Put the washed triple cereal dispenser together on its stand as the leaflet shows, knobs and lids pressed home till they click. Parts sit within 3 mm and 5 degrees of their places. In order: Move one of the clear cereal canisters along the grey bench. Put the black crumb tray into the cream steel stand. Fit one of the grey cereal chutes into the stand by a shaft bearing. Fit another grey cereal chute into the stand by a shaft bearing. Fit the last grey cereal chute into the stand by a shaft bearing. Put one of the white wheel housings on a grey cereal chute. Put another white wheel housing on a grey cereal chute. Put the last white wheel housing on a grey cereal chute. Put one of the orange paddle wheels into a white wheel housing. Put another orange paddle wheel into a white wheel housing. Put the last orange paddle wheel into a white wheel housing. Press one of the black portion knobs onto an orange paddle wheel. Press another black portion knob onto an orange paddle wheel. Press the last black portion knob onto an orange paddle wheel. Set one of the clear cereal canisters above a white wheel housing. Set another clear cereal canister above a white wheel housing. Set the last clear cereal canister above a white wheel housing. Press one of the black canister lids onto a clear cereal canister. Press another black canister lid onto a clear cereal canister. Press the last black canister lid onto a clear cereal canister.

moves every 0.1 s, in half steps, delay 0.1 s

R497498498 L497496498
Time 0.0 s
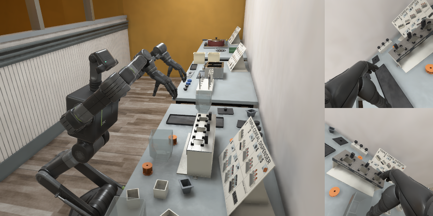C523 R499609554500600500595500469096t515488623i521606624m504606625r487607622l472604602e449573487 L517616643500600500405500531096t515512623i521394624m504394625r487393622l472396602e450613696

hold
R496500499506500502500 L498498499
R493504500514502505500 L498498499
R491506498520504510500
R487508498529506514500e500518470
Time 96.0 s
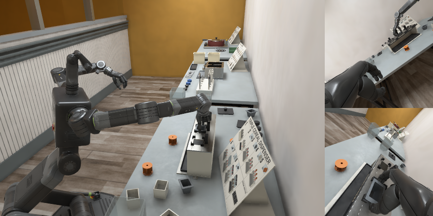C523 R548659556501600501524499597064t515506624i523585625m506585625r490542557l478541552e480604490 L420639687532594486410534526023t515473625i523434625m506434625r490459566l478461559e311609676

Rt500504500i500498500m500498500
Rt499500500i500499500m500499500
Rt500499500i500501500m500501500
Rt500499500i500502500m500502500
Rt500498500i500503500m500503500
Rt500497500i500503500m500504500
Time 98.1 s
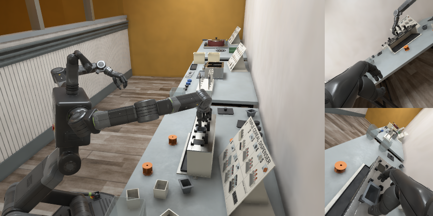C523 R548651556500600501524499597080t515499624i523594625m507595625r490540569l479539560e479602490 L420639687531594486410534526023t515473625i523434625m506434625r490459566l478461559e311609676

R454414478r500500498
R438428469
R433442466r500500499e462460437
R447460471e467470451
R463474483
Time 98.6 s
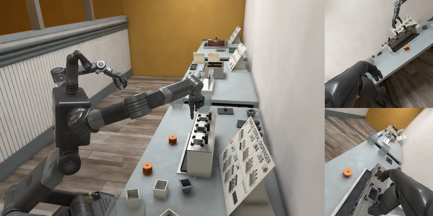C523 R534632549501600501524499597080t515499624i523594625m507595625r490540567l479539560e470589477 L420639686532594486410534526023t515473625i523434625m506434625r490459566l478461559e311609676

R482488491
hold
hold
hold
hold
R491500486
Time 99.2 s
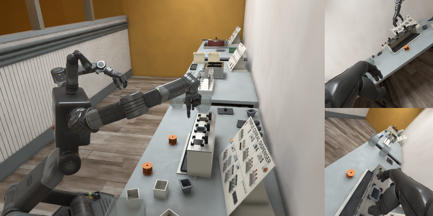C523 R532631548500600501524499597080t515499624i523594625m507595625r490540567l479539560e469589475 L420639687531594486410534526023t515473625i523434625m506434625r490459566l478461559e311609676

R480502470
R466508445
R454512424
R445514410
R442514407
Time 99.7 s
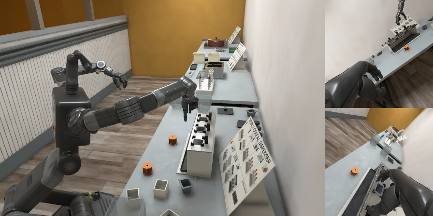C523 R526633539501600501524499597080t515499624i523594625m507595625r490540567l479539560e464591464 L420639687532594486410534526023t515473625i523434625m506434625r490459566l478461559e311609676

R440516406
R440516409
R442516410
R446514415
R459510435
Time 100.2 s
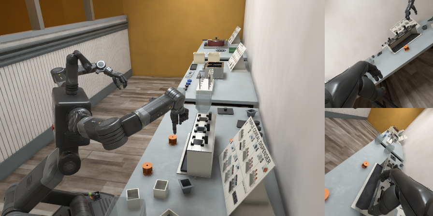C523 R511637515501600501524498597080t515499624i523594625m507595625r490540567l479539560e450604443 L420639686532594486410534526023t515473625i523434625m506434625r490459566l478461559e311609676

R472506457
R488502479
hold
hold
hold
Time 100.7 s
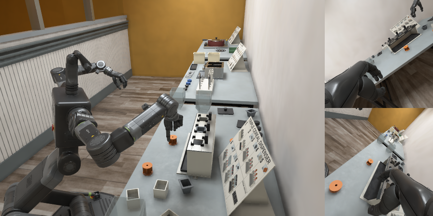C523 R505639505501600501524499597080t515499624i523594625m507595625r490540567l479539560e444615436 L420639686532594486410534526023t515473625i523434625m506434625r490459566l478461559e311609676

hold
hold
hold
R499500502
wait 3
R498498499
R492498501502500501500
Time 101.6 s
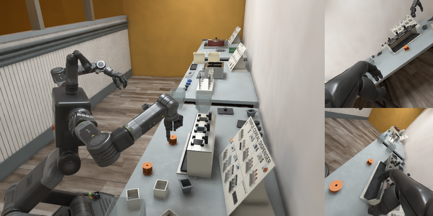C523 R505639506500600501524499597080t515499624i523594625m507595625r490540567l479539560e444614437 L420639686532594486410534526023t515473625i523434625m506434625r490459566l478461559e311609676

R480498500503498502500
R464498498506494502500
R450498493508494503500
R441496486506494502500e472552484
R433496476503496502500e467558483
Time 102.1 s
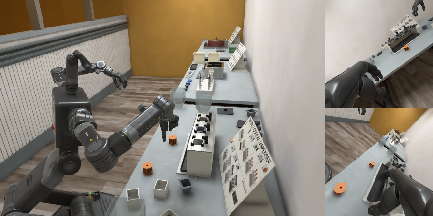C523 R498639505499600504522496598080t515499624i523594625m507595625r490540567l479539560e441620434 L420639686532594486410534526023t515473625i523434625m506434625r490459566l478461559e311609676

R427496468e457554481
R427500461e445540477
R432498457498502499500e438530479
R435498457494504498500e440526483
R444498461492506497500e449522488
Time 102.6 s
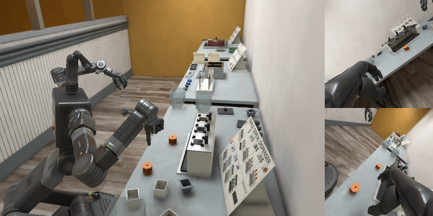C523 R481639497499600506521495598080t515499624i523594625m507595625r490540567l479539560e429633430 L420639686532594486410534526023t515473625i523434625m506434625r490459566l478461559e311610676

R457500468493506500500e462514492
R471502479494504501500e472508494
R487498491e485500497
Re500500500
hold
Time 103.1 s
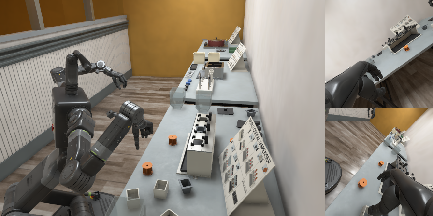C523 R471639490501600501524499597080t515499624i523594625m507595625r490540567l479539560e420636427 L419639686532594487410534526023t515473625i523434625m506434625r490459566l478461559e311610676

hold
hold
R500498500e500500500 L500498500e500496500
R498488499e508504503 L498488499e497494500
R498472499501500498500e514500508 L498470499501500498500e496486502
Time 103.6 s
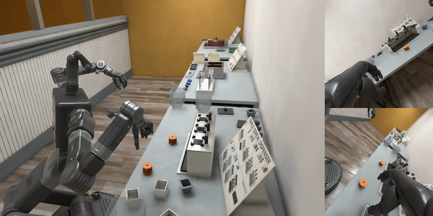C523 R471639490500600501524499597080t515499624i523594625m507595625r490540567l479539560e420637427 L419639686532594487410534526023t515473625i523434625m506434625r490459566l478461559e311610676

R498456499e518488509 L498452499e496476505
R498446499e520472510 L498444499e499470504
R500444500e520464507 L499444502e502470507
R502446501e515460506 L502448501e502468504
R503452502e509462504 L503454502e502466504
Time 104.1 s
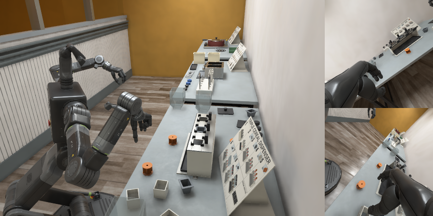C523 R470626489501600501524498597080t515499624i523594625m507595625r490540567l479539560e425630430 L419626686532594487410535527023t515473625i523434625m506434625r490459566l478461559e311602677

R503458502e506464505 L503460502e502466504
R503458500e508466506 L503458500e503464502
R503466500e508474509 L503466500e503468502
R504478501499500502500e506486512 L504480501499500502500e502468501
Re507498510 L503494502
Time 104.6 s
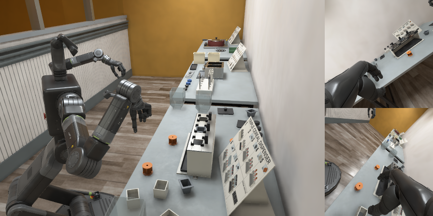C523 R471617489501600501524499597080t515499624i523594625m507595625r490540567l479539560e427624431 L419617686532594487410535527023t515473625i523434625m506434625r490459566l478461559e312596678

hold
hold
R502496501
hold
Ri500501500
